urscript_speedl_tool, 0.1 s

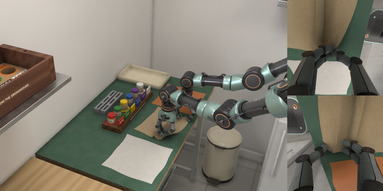R 238 1089 1492, -1 100 0, -86 -1 51, 37, tips 0 -28 146, 12 27 147, -12 26 146. L 129 1070 1328, -1 100 0, 87 1 -49, 0, tips 0 -1 143, 12 -12 145, -12 -11 145. Base. Camera 1106, 1 54 84, 100 -2 0

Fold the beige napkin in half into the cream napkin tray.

speedl(in_tool([0.000, 0.000, 0.000, 0.00, 0.00, 0.00]), a=5) # right
rq_move(199) # right
set_thumb([0.000, 0.029, -0.002]) # right
set_index([0.000, -0.034, -0.003]) # right
set_middle([0.000, -0.032, -0.004]) # right
speedl(in_tool([0.000, 0.000, 0.000, 0.00, 0.00, 0.00]), a=5) # left
rq_move(255) # left
set_thumb([0.000, 0.000, 0.000]) # left
set_index([0.000, 0.000, 0.000]) # left
set_middle([0.000, 0.000, 0.000]) # left
set_base([0.000, 0.000, 0.00])
